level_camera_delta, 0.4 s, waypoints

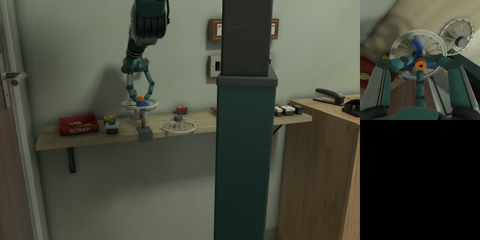R -157 252 1168, 11 99 -7, 60 -12 -79, 36, tips 0 -26 152, 23 13 152, -23 13 152. Base. Camera 365, 0 28 96, 100 1 0

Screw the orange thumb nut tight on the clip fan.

R501501499499409500499t500500500i501500500m500500500
